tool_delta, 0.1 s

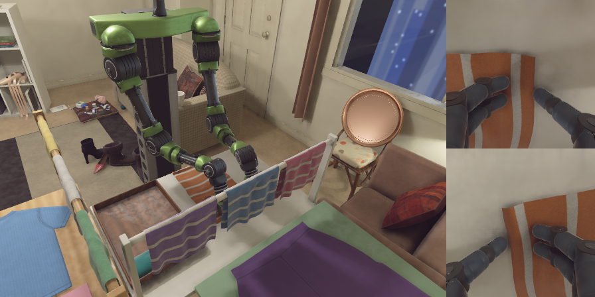R 37 981 826, -1 100 2, -52 -3 85, 28, tips 0 -23 145, 12 22 147, -12 22 147. L 172 980 927, -1 100 2, 60 2 -80, 28, tips 0 23 145, 12 -21 147, -12 -22 147. Base. Camera 1004, 3 59 80, 100 -5 0

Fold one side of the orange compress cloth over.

R500500507500500500499t500501500i500499500m500499500 L500500507500500500499t500500500i500500500m500501500 B500500500
